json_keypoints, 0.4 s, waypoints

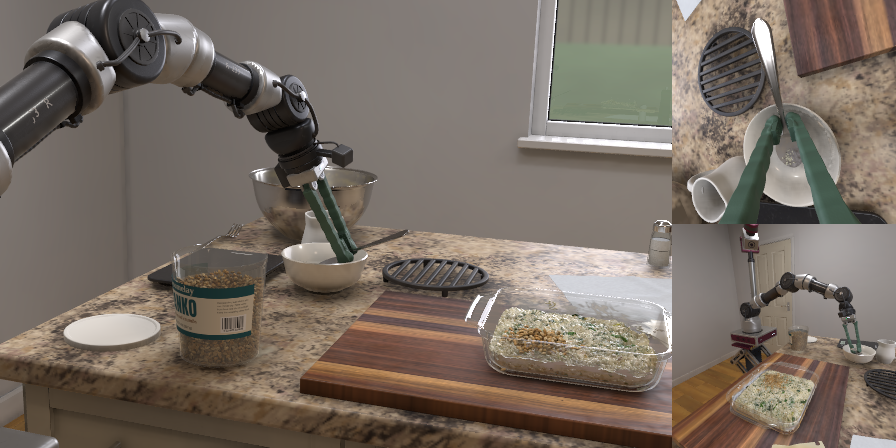R 803 -184 73, 31 -34 -89, -95 -1 -32, 6. Camera -476 -583 415, 93 30 -22, 31 -95 3
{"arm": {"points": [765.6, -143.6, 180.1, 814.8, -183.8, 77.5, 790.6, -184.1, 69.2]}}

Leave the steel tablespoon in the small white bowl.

{"arm": {"points": [765.3, -145.1, 172.5, 819.6, -184.2, 71.2, 785.6, -184.5, 59.5]}}
